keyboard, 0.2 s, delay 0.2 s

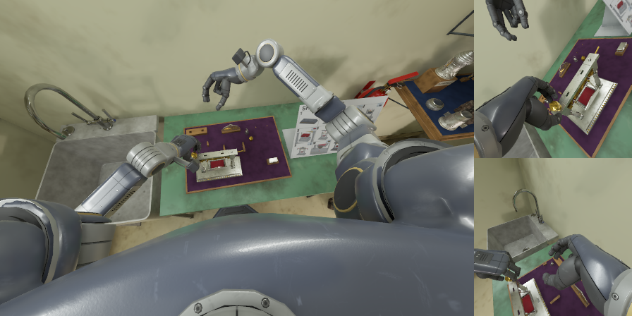R -87 446 402, -42 77 -48, -75 1 66, 40, tips 15 19 124, 24 74 125, 6 75 125, -10 40 66, -21 39 60. L -169 570 250, 0 100 0, -32 0 -95, 31, tips 15 -24 124, 24 -70 125, 7 -70 126, -10 -40 66, -22 -39 60. Base. Head -9 67. Camera 824, 0 92 38, 100 0 0

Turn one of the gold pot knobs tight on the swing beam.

R> x1 L> w1 i1 q19
